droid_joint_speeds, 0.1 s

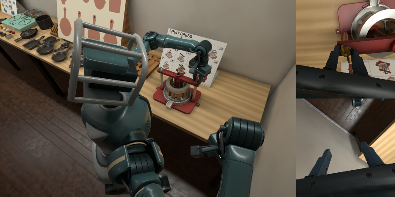R joints 156 70 -116 122 -52 109 -127, 288 -299 357, 1 1 -100, 0 100 1, 69. L joints 96 40 -85 95 -85 99 -103, 483 180 209, 1 1 -100, -36 93 1, 27. Torso joints 367. Base. Camera 78 -414 896, 12 63 -77, 96 -28 -8

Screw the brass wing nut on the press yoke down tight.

[0.00, 0.00, 0.00, 0.00, 0.00, 0.00, 0.00, 0.38, 0.00, 0.00, 0.00, 0.00, 0.00, 0.00, 0.00, 0.66, 0.000, 0.000, 0.000, 0.00]
